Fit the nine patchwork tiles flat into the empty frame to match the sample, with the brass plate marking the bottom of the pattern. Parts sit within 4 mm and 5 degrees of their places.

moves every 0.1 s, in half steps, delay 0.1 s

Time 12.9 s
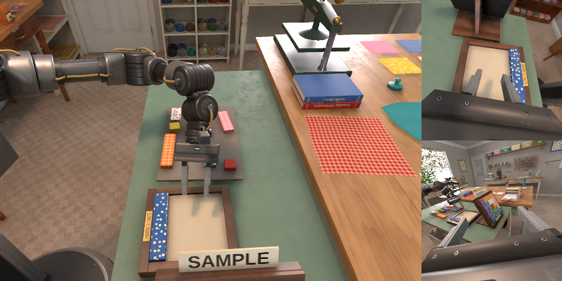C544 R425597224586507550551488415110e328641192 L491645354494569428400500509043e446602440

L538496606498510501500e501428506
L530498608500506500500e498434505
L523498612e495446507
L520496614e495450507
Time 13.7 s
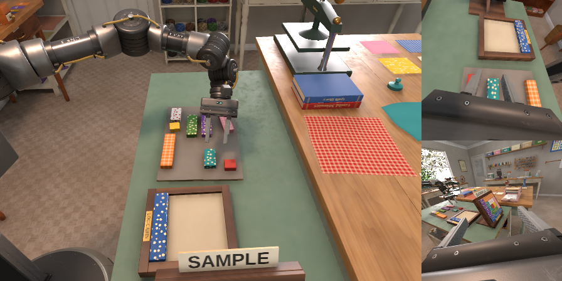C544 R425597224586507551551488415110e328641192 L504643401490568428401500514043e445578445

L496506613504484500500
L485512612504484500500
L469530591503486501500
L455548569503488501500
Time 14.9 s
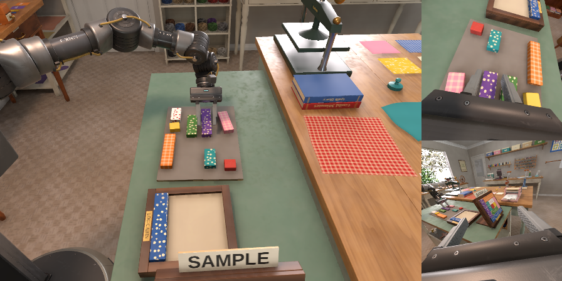C544 R425597224586507551551488415110e328641192 L496657435502571429400500497043e433583461

hold
hold
L500510500
L500522500
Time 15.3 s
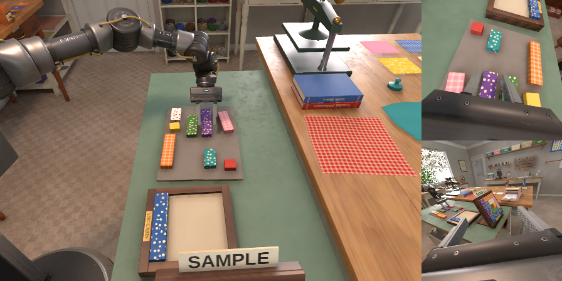C544 R425597224586507551551488415110e328641192 L497657435502571429400500497043e433583461

L500526500
L500524500
L500518500
L498510501
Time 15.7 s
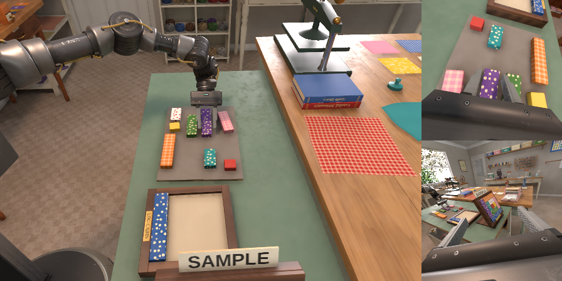C544 R425597224586507551551488415110e328641192 L497661435502571429400500497043e434586460

L500504500
hold
hold
hold
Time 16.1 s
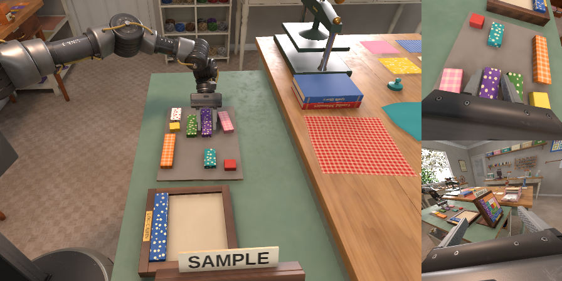C544 R425597224586507551551488415110e328641192 L497663435502571429400500497043e434587460

L500500500500500500460
L500500500500500500460
L500500500500500500460
L500500500500500500462
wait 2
L500484500
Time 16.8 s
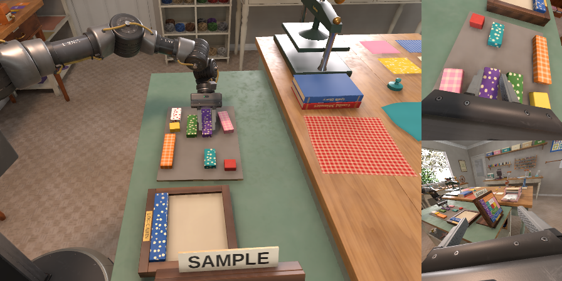C544 R425597224586507551551488415110e328641192 L497663435502571429400500497036e434587460

L500458500500498500500
L498432492502488499500
L493420479503476501500
L489418463503466501500
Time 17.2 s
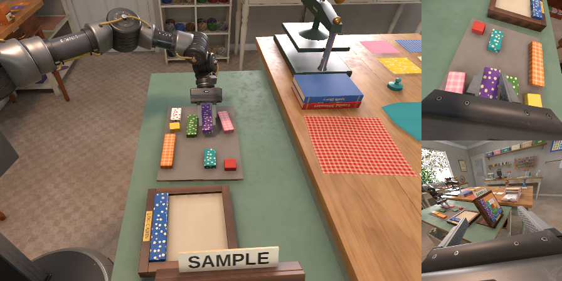C544 R426597224586507551551488415110e328641192 L497656434505571430400500493036e431583463

L488430447503462501500
L488442434502462499500
L492450425502462499500
L495456421500460500500
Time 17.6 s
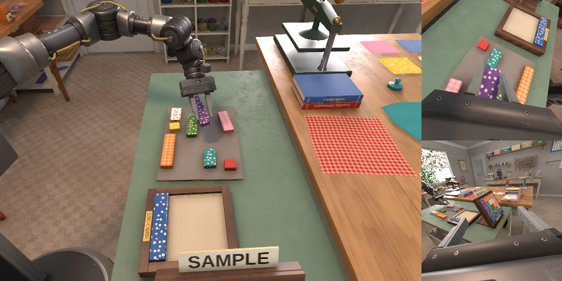C544 R425597224586507551551488415110e328641192 L494641424523573435406500467036e415581476

L499460421501460502500
L503464424501462502500
L508464426500462500500
L509466427500460500500
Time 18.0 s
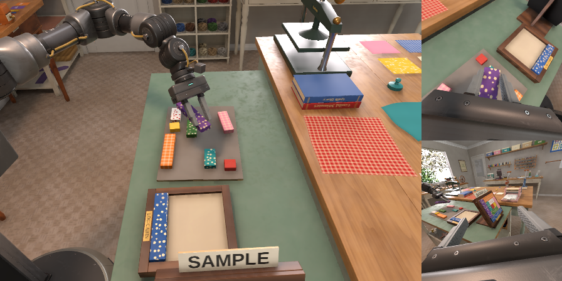C544 R425597224586507551551488415110e328641192 L494632407540574445419500441036e413580477

L510468429500460500500
L509470432500462500500
L510472434499462498500
L511478435499460498500
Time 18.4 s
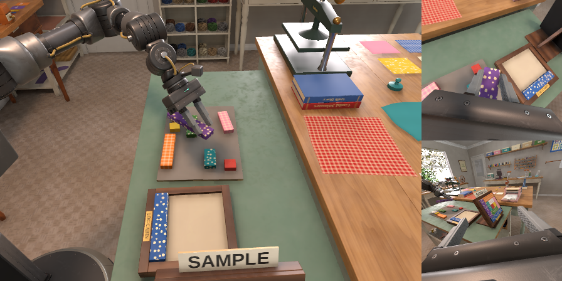C544 R425597224586507551551488415110e328641192 L496625392554573459439500421036e423576470

L511486435499460498500
L511494435499460498500
L512506437499460498500e570454393
L512522442499460498500e564448380
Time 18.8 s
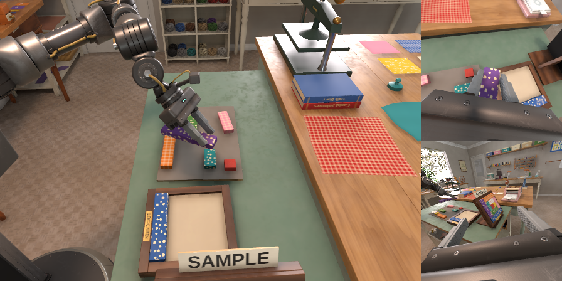C544 R425597224586507550551488415110e328641192 L499622378565572475464500407036e437569454

L512536451500462500500e552446375
L512554462500462500500e544458373
L510570472502462499500e537470369
L511586478501470497500e531498388
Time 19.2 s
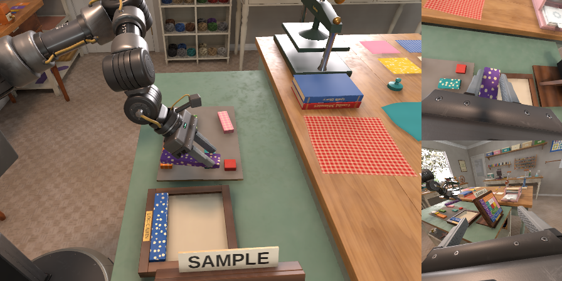C544 R425597224586507550551488415110e328641192 L501629367570571494492500400036e449559428

L511594478e527536422
L508588480498496501500
L503568489
L499542498e509542500
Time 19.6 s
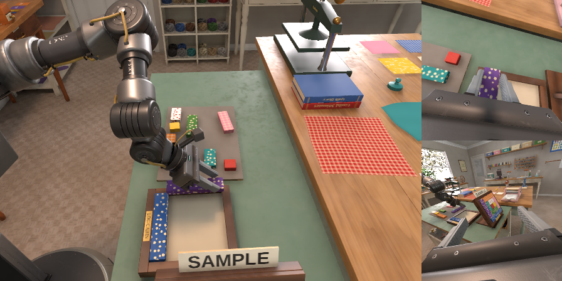C544 R425597224586507550551488415110e328641192 L504648362571571504506500400036e455564410

L497520499500500500500e505526502
L500508500
hold
hold
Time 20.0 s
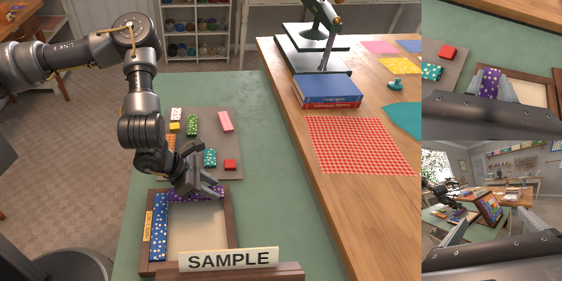C544 R425597224586507551551488415110e328641193 L504654362570571504506500400036e456570410

hold
hold
L499504498
L499508498
L500510500
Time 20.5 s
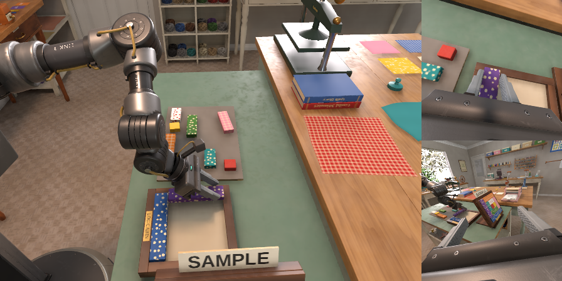C544 R425597224586507551551488415110e328641193 L504654362570571504506500400036e456570410

L501510502
L498512501
L496512502
L498512501
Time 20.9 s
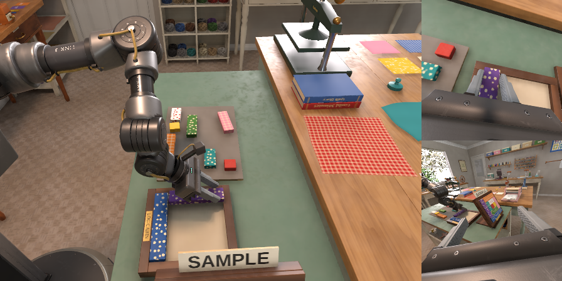C544 R425597224586507551551488415110e328641193 L504657362570571504506500400036e456572410

L499510503
L499514503
L504514503
hold
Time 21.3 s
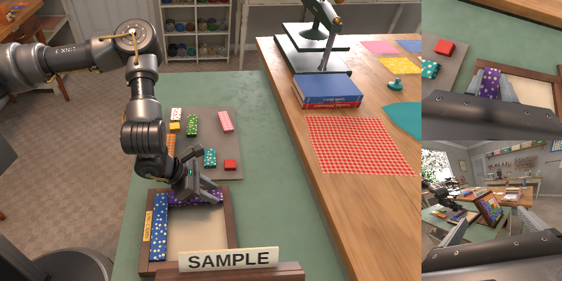C544 R425597224586507551551488415110e328641193 L503659362570571504506500400036e457574410

L501504502
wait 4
L501506502
L501508502
hold
L501506502
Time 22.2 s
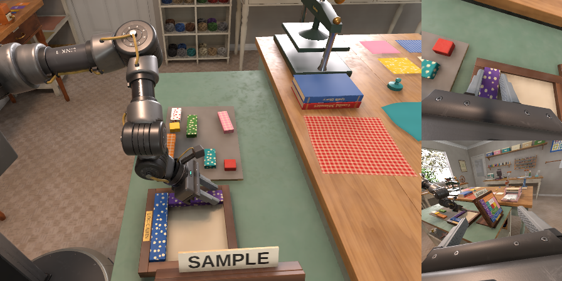C544 R425597224586507551551488415110e328641193 L503660362571571504506500400036e457574410

L501504502
hold
hold
L500500500500500500500
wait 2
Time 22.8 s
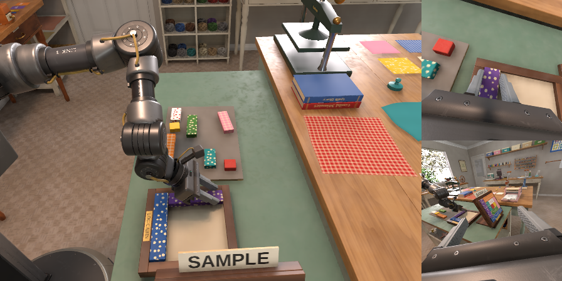C544 R425597224586507551551488415110e328641193 L503660362571571504506500400036e457574410

hold
L500500500500500500540
L501500502500500500540
L501500502500500500540
L500500500500500500532
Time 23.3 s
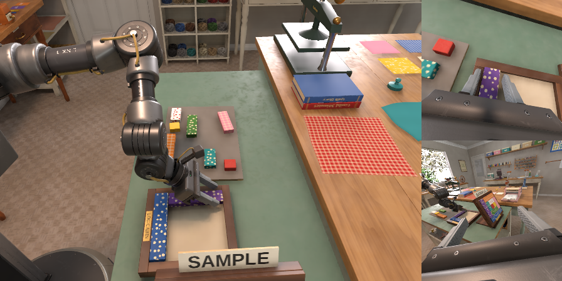C544 R425597224586507551551488415110e328641193 L504660362571571504506500400054e457574410

hold
hold
hold
L499484503
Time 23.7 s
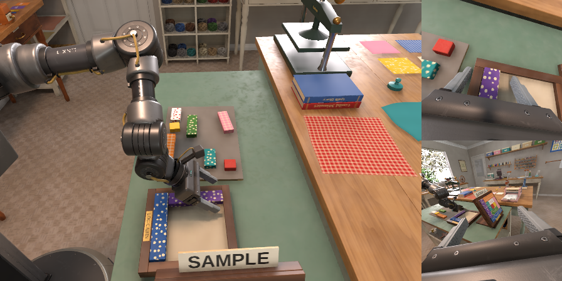C544 R425597224586507551551488415110e328641193 L504660362571571504506500400086e457574410

L500462504
L499446528500502500500
L497442558
L495456584501502502500
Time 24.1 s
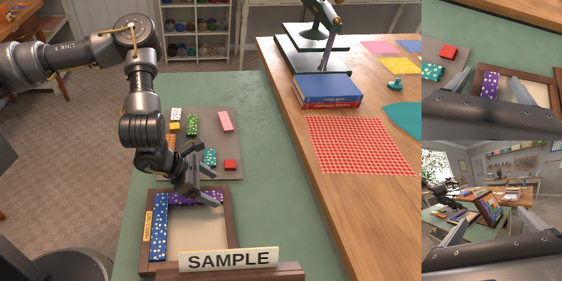C544 R425597224586507551551488415110e328641193 L503653365571571504505500400086e455570414

L495476598501504502500
L494494605498504501500e453502620
L495504602
L494516596500504500500
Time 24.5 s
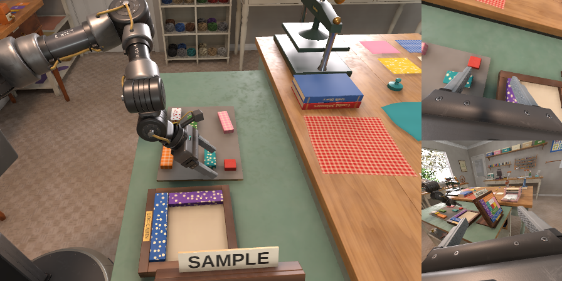C544 R425597224586507551551488415110e328641193 L502647384570571502503500400086e447567436

L493532585
L496542561500502500500
L500542530
L499530507
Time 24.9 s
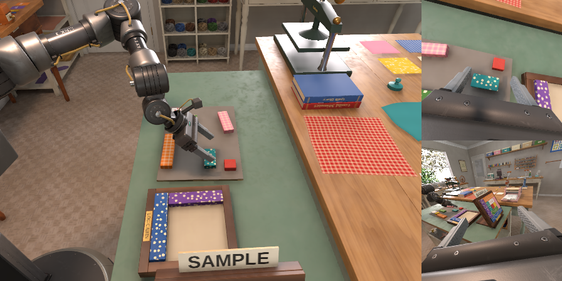C544 R425597224586507551551488415110e328641193 L501653402570571501501500400086e437574456

L499514498
hold
hold
hold
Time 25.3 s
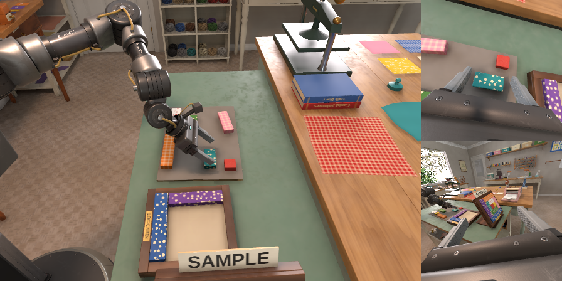C544 R425597224586507551551488415110e328641193 L501657403570571501501500400086e436577457

hold
L500510500
L498520501500498500500
L499526503e508510494
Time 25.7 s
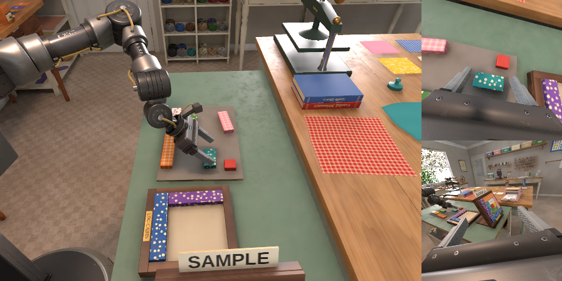C544 R425597224586507551551488415110e328641193 L501657403570571500501500400086e436577457

L500524500
L500516500
L497510499
L498506501
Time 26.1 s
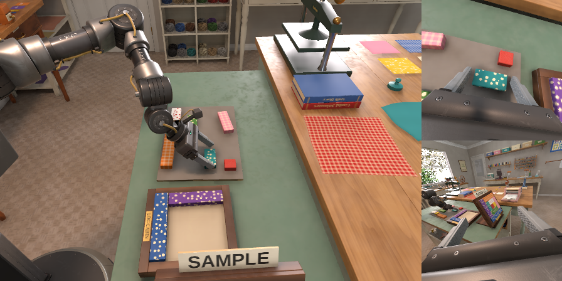C544 R425597224586507551551488415110e328641192 L501662403570571501502500400086e437579456

hold
hold
hold
L500498500500500500460
L500498500500500500460
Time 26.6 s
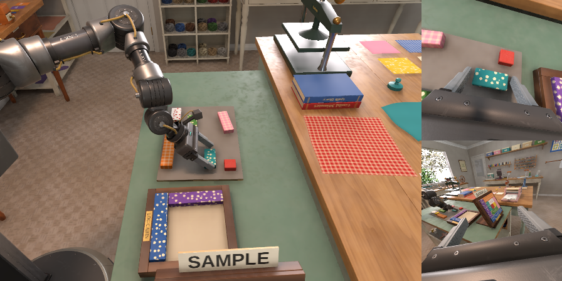C544 R425597224586507551551488415110e328641192 L501663403570571501502500400086e437580456

L500500500500500500460
hold
hold
L500500500500500500460
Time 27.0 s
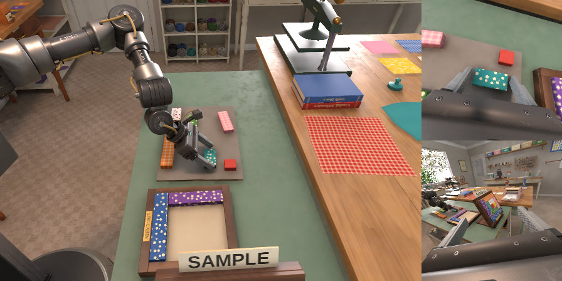C544 R425597224586507551551488415110e328641193 L501663403570571501502500400084e437580456

L500500500500500500490
L500500500500500500490
L499486498500500500490
L499462498
L500446491500508500500
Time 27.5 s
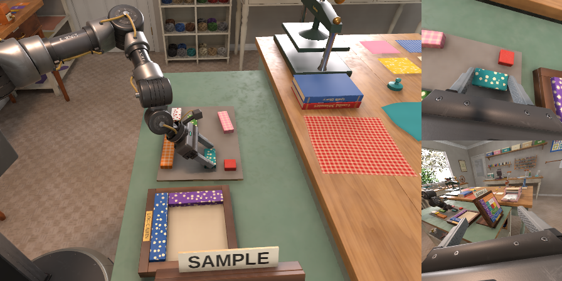C544 R425597224586507551551488415110e328641193 L501662403570571501501500400074e437579456

L499448480500522500500
L496458471500534500500
L494468463500538500500
L495476457500538500500e485492515
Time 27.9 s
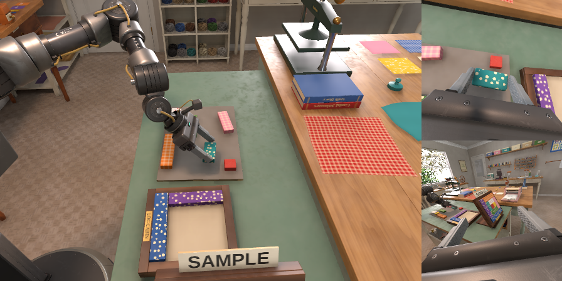C544 R425597224586507551551488415110e328641193 L501653400570571494491500400074e433575460

L494482454499536498500
L493486452499536498500
L490490451498538501500
L491492453498538501500
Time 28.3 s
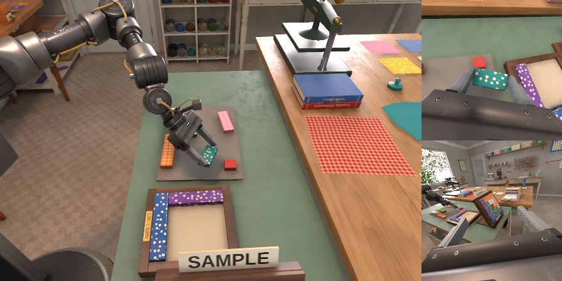C544 R425597224586507551551488415110e328641192 L499648391566571476465501406074e431575462

L491496453500538500500
L491498453500536500500
L490498451500536500500
L491498453500536500500e513498486
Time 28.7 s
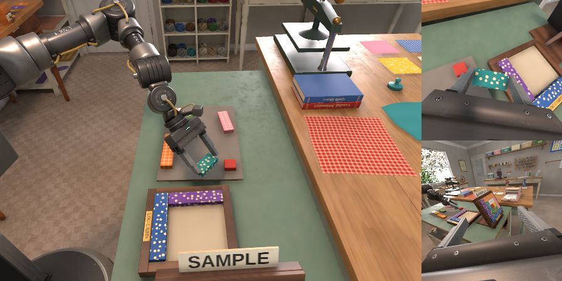C544 R425597224586507551551488415110e328641192 L497647379555571456438500422074e432575462

L491500453498538501500e516496483
L489500454498538501500e516496483
L488500452500538500500
L487502455500536500500
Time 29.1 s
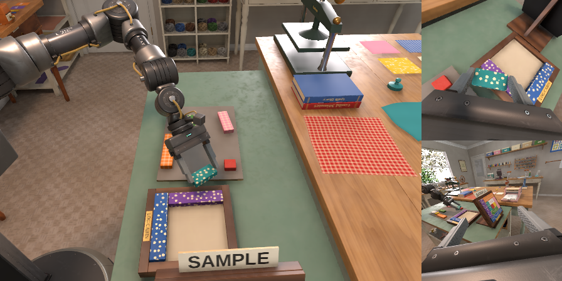C544 R425597224586507551551488415110e328641193 L495647369541571443418500442074e435575458

L487504455500536500500
L488504456500536500500
L488506456500536500500
L488510456500536500500
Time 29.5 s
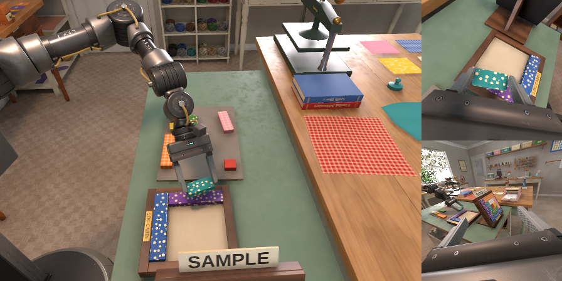C544 R425597224586507550551488415110e328641193 L493647359524571434406500466074e440575452

L488514461500536500500
L491522471498528501500
L495528482498518501500
L498526492500510500500
